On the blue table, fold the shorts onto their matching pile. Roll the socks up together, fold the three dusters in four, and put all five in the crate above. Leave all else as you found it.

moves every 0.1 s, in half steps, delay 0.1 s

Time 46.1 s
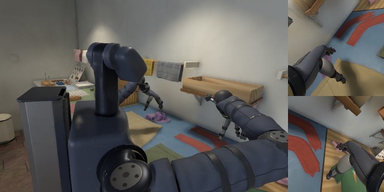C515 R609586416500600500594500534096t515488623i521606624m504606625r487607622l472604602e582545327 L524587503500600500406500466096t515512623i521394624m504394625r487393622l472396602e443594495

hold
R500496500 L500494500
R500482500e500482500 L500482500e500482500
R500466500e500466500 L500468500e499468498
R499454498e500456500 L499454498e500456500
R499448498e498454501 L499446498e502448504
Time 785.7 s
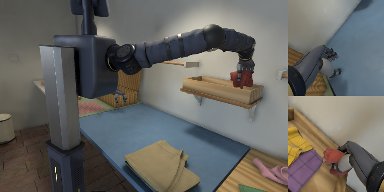C515 R644527481506600507564491577016t514526625i521558625m504556625r487551622l472553609e565480408 L459607581514599504405514471037t515479624i521427625m504427625r487427621l472425609e371509564

hold
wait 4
R500502500
R500506500
R503512501498502501500
R503516501
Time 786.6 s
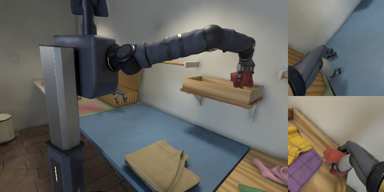C515 R645527481506600507564491576016t514526625i521558625m505556625r487551622l472553609e566481408 L459607581514599504405514471037t515479624i521427625m504427625r487427621l472425609e371509564

R503518501500502500500
R502522499501502502500
R501524497499504503500
R501522497498504501500
R496522495
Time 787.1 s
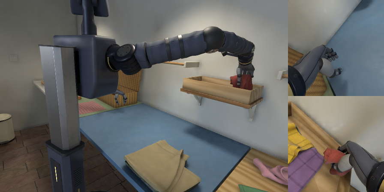C515 R645534480505600505566493575016t514526625i521558625m504556625r487551622l472553609e566482410 L459607581514599504405514471037t515479624i521427625m504427625r487427621l472425609e371509564

R492522492498502501500
R492520490499504503500
R490516487
R486514486498502501500
R486514486496502502500
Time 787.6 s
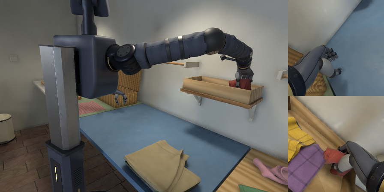C515 R643539478504600504568494573016t514526625i521558625m504556625r487551622l472553609e566484405 L459607581514599504405514471037t515479624i521427625m504427625r487427621l472425609e371509564

R485512485
R483510485499502503500
R485510485
R486508486498502501500
R487508490
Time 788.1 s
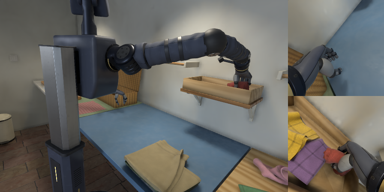C515 R639543474503600502569496572016t514526624i521558625m505556625r487551622l472553609e564486400 L459607581514599504405514471037t515479624i521427625m504427625r487427621l472425609e371509564

R490506491499500503500
R493504494
R494502496498500501500
hold
hold
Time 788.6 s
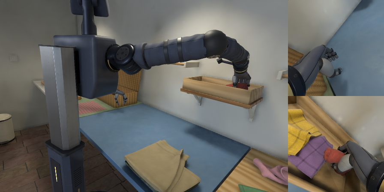C515 R637544472502600501569498572016t514526624i521558625m505556625r487551622l472553609e564486398 L459607581514599504405514471037t515479624i521427625m504427625r487427621l472425609e371509564

hold
Rt500500501i500502501m499504501r500504501l499504501
Rt500486502i500519503m499520503r499520504l496518503
Rt501474501i500532502m499539502r499540502l498539499
Rt501471499i499536499m500541499r500542499l500538496
Rt500477497i500527497l503530492
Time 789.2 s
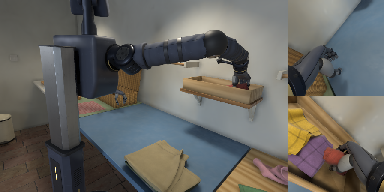C515 R637544472502600501569498572070t515504626i521587628m503590628r486586625l469587610e564486398 L459607581514599504405514471037t515479624i521427625m504427625r487427621l472425609e371509564

R500500500t500488498r501513498
Rr501507498l502507496
hold
Rr500503499
hold
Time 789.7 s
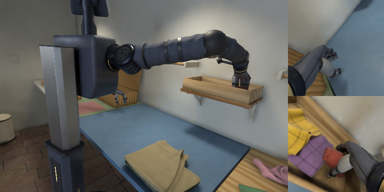C515 R637544472502600501569498572095t515492624i521602625m504602625r487603622l473598605e564486398 L459607581514599504405514471037t515479624i521427625m504427625r487427621l472425609e371509564

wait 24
R500490500
R498480501
R498464501
R498454501
R497446499
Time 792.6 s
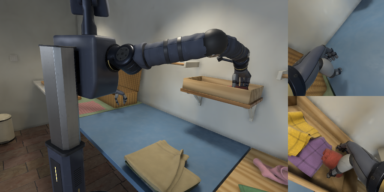C515 R637538472502600501569498572095t515492624i521602625m504602625r487603622l473598605e563484398 L459607581514599504405514471037t515479624i521427625m504427625r487427621l472425609e371509564

R497444499
R498442496502498499500
R499442492503496497500
R497444488503496497500
R495446483503494497500
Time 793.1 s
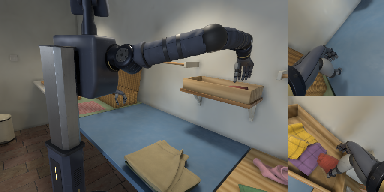C515 R636523471503600503568496573095t515492624i521602625m504602625r487603622l473598605e562481396 L459607581514599504405514471037t515479624i521427625m504427625r487427621l472425609e371509564

R493448477504490498500
R490452472504488498500
R490458472503490497500
R491468473501490497500
R491476480500492500500
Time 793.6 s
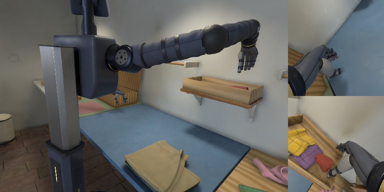C515 R634510464506600506561491579095t515492624i521602625m504602625r487603622l473598605e560484391 L459607581514599504405514471037t515479624i521427625m504427625r487427621l472425609e371509564

R495484487500494500500
R498492494
hold
hold
R492496490502498499500
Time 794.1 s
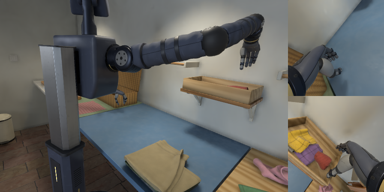C515 R633507462506600507558491581095t515492624i521602625m504602625r487603622l473598605e560485390 L459607581514599504405514471037t515479624i521427625m504427625r487427621l472425609e371509564

R483492479502494499500
R475488467504490498500
R467486457504488498500
R464486455504486498500
R462488455504484498500
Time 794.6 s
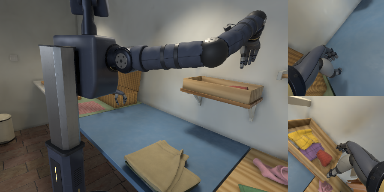C515 R627504454507599510551488585095t515492624i521602625m504602625r487603622l473598605e561502386 L459607581514599504405514471037t515479624i521427625m504427625r487427621l472425609e371509564

R457492455504484498500
R457496455502484499500
R459500454502484499500
R461500458502484499500
R469502467500488500500
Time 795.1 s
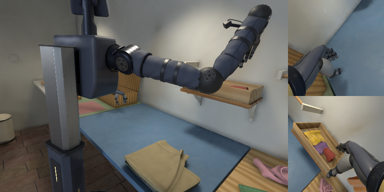C515 R616502442507598516538483591095t515492624i521602625m504602625r487603622l473598605e562521391 L459607581514599504405514471037t515479624i521427625m504427625r487427621l472425609e371509564

R480502478500492500500
R491502489
hold
hold
hold
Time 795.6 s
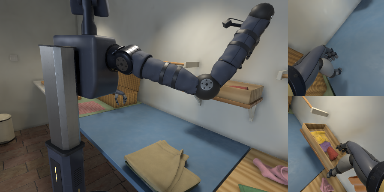C515 R613503438507598516533482593095t515492624i521602625m504602625r487603622l473598605e562523392 L459607581514599504405514471037t515479624i521427625m504427625r487427621l472425609e371509564

hold
hold
hold
hold
hold
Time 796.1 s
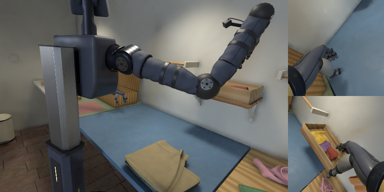C515 R613503438507598516533482593095t515492624i521602625m504602625r487603622l473598605e562523392 L459607581514599504405514471037t515479624i521427625m504427625r487427621l472425609e371509564

hold
hold
hold
hold
hold
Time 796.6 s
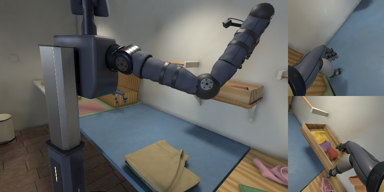C515 R613503438507598516533482593095t515492624i521602625m504602625r487603622l473598605e562523392 L459607581514599504405514471037t515479624i521427625m504427625r487427621l472425609e371509564

done
